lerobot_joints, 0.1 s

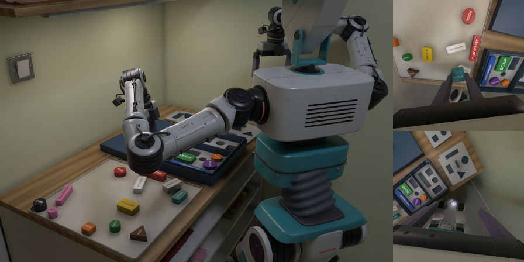R joints 124 24 -91 101 -57 96 -101, 367 -61 1094, 0 0 -100, 0 -100 0, 128. L joints -64 65 83 124 106 -115 -107, 196 447 949, -14 -21 -97, 84 -54 0, 39. Torso joints 322. Base. Camera -824 678 1523, 85 -31 -42, -33 -94 2
{"right_j1.pos": 123.6, "right_j2.pos": 23.9, "right_j3.pos": -90.8, "right_j4.pos": 100.9, "right_j5.pos": -57.2, "right_j6.pos": 96.5, "right_j7.pos": -101.3, "right_grip.pos": 100, "left_j1.pos": -63.6, "left_j2.pos": 65.4, "left_j3.pos": 83.0, "left_j4.pos": 123.8, "left_j5.pos": 105.6, "left_j6.pos": -115.5, "left_j7.pos": -106.8, "left_grip.pos": 31, "t1.pos": 322.4, "forward.pos": 0.0, "left.pos": 0.0, "turn_left.pos": 0.0}

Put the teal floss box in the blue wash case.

{"right_j1.pos": 123.6, "right_j2.pos": 24.0, "right_j3.pos": -90.8, "right_j4.pos": 101.0, "right_j5.pos": -57.3, "right_j6.pos": 96.4, "right_j7.pos": -101.3, "right_grip.pos": 100, "left_j1.pos": -55.8, "left_j2.pos": 71.4, "left_j3.pos": 76.3, "left_j4.pos": 125.1, "left_j5.pos": 108.6, "left_j6.pos": -111.9, "left_j7.pos": -89.4, "left_grip.pos": 26, "t1.pos": 322.8, "forward.pos": 0.0, "left.pos": 0.0, "turn_left.pos": 0.0}
